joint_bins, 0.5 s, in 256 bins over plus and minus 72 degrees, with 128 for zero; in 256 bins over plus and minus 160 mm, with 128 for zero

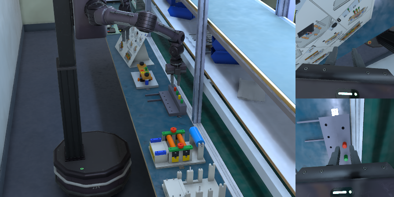R joints 96 46 -125 92 -59 3 45, 490 -283 105, 0 0 -100, 100 0 0, 25. L joints 106 90 -125 130 -75 -12 -92, 300 344 158, 0 0 -100, -64 -76 0, 37. Torso joints 773. Base. Camera -104 -2467 1238, 17 86 -48, 98 -19 0

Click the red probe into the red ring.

125 127 128 125 131 128 127 58 128 128 128 128 128 128 128 87 128 128 128 128
